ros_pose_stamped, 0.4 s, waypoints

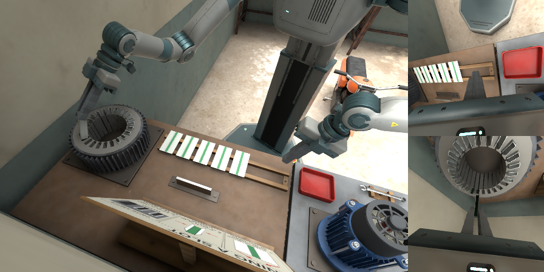R 836 -326 208, 71 -8 -70, 12 99 0, 11. L 453 214 106, 11 -30 -95, -32 89 -32, 0. Base. Camera 919 258 670, -48 -42 -77, -68 73 2
right_pose: {position: {x: 0.8360, y: -0.3262, z: 0.2077}, orientation: {x: 0.054, y: 0.920, z: -0.023, w: 0.388}}
right_gripper: {position: 0.0109}
left_pose: {position: {x: 0.4528, y: 0.2139, z: 0.1060}, orientation: {x: -0.171, y: 0.972, z: -0.160, w: 0.030}}
left_gripper: {position: 0.0000}
base: {forward: 0.0000, left: 0.0000, turn_left: 0.000}

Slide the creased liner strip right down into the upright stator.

right_pose: {position: {x: 0.8423, y: -0.3264, z: 0.1963}, orientation: {x: 0.055, y: 0.938, z: -0.021, w: 0.343}}
right_gripper: {position: 0.0104}
left_pose: {position: {x: 0.4524, y: 0.2143, z: 0.1056}, orientation: {x: -0.171, y: 0.972, z: -0.159, w: 0.030}}
base: {forward: 0.0000, left: -0.0001, turn_left: -0.001}
